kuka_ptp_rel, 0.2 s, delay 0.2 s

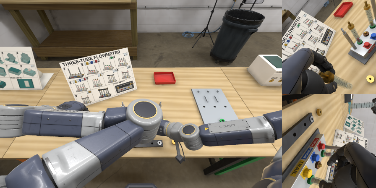R joints 47 79 -132 117 -15 -30 32, 422 -59 116, 70 1 -71, -2 100 0, 22, tips 15 21 124, 15 73 125, 6 43 74, -10 40 66, -21 39 59. L joints -43 78 92 134 -41 -108 -101, 370 235 234, 3 -1 -100, -94 34 -4, 13, tips 16 -31 124, 23 -59 125, 7 -59 125, -10 -43 56, -22 -42 51. Torso joints 640. Base. Head 0 49. Camera 112 -1 698, 66 0 -75, 0 -100 0

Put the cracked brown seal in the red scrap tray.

R: PTP_REL {A1 -3.41, A2 -2.29, A3 1.37, A4 -5.61, A5 0.51, A6 1.65, A7 -0.11}
R: GRIP(22.3)
L: GRIP(0.0)
